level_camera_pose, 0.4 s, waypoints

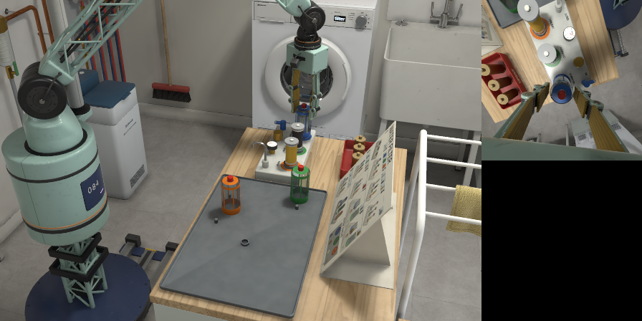R 211 885 1650, 0 100 0, -69 0 72, 68. Base. Camera 1035, -1 55 83, 100 2 0
R553721663500600500431500572068 B500500500

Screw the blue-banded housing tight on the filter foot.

R552721663500600500401500517068
